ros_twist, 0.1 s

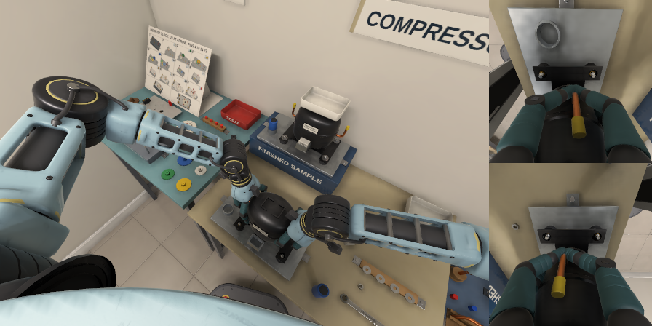R 333 -76 906, 12 17 -98, -91 41 -4, 0, tips 19 -11 129, 19 -3 127, -19 47 131, -19 -45 131. L 394 54 902, -8 -25 -96, 91 -41 3, 0, tips 18 7 128, 19 2 127, -19 -49 133, -19 43 131. Base. Camera 132 16 1491, 57 13 -81, 22 -97 0

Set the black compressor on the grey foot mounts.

right_twist: {linear: {x: -0.003, y: 0.000, z: 0.001}, angular: {x: 0.00, y: 0.00, z: 0.00}}
right_gripper: {position: 0.000}
right_thumb: {thumb_x: 0.000, thumb_y: 0.000, thumb_z: 0.000}
right_index: {index_x: 0.000, index_y: 0.000, index_z: 0.000}
right_middle: {middle_x: 0.000, middle_y: 0.000, middle_z: 0.000}
right_ring: {ring_x: 0.000, ring_y: 0.000, ring_z: 0.000}
left_twist: {linear: {x: -0.006, y: 0.002, z: 0.003}, angular: {x: 0.00, y: 0.00, z: 0.00}}
left_gripper: {position: 0.000}
left_thumb: {thumb_x: 0.000, thumb_y: 0.000, thumb_z: 0.000}
left_index: {index_x: 0.000, index_y: 0.000, index_z: 0.000}
left_middle: {middle_x: 0.000, middle_y: 0.000, middle_z: 0.000}
left_ring: {ring_x: 0.000, ring_y: 0.000, ring_z: 0.000}
cmd_vel: {linear: {x: 0.000, y: 0.000}, angular: {z: 0.00}}
